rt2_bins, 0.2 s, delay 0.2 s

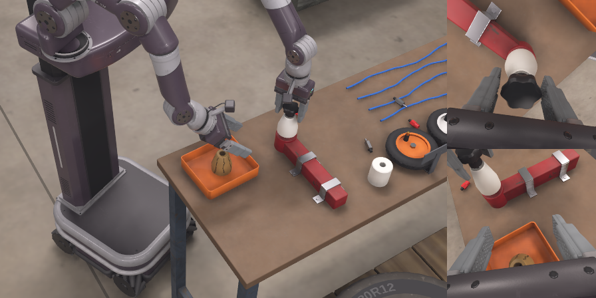R 509 -34 142, 49 57 -66, 75 -66 -1, 86. L 560 137 140, -1 0 -100, -100 -9 1, 58. Base. Camera 1111 -1077 1461, -35 56 -75, 82 57 5

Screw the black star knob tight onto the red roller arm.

0 128 128 128 128 128 128 23 128 128 128 130 129 172 98 128 128 128
